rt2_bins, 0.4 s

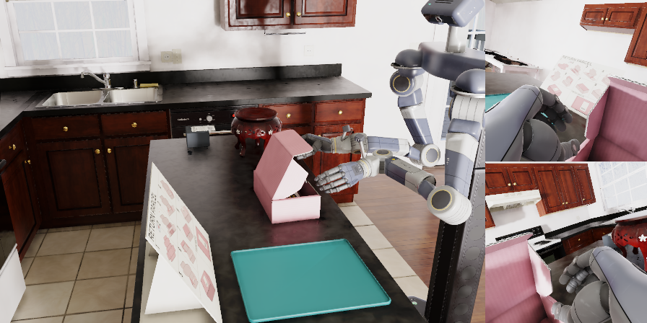R 521 -134 141, 85 30 -43, 48 -79 39, 24, tips 15 27 124, 21 69 125, 4 64 125, -12 66 122, -27 67 109. L 505 123 143, 88 -19 -44, -38 -83 -40, 21, tips 15 -29 125, 21 -68 124, 5 -63 125, -12 -64 122, -27 -66 109. Base. Camera 904 1426 750, -10 -92 -37, -99 12 -2

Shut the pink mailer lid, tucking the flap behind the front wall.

0 125 104 149 87 167 159 175 128 126 128 128 129 128 128 130 128 128 130 128 128 130 128 123 151 150 164 174 96 176 128 132 128 128 127 129 128 124 128 128 124 128 128 125 128 128 128 128
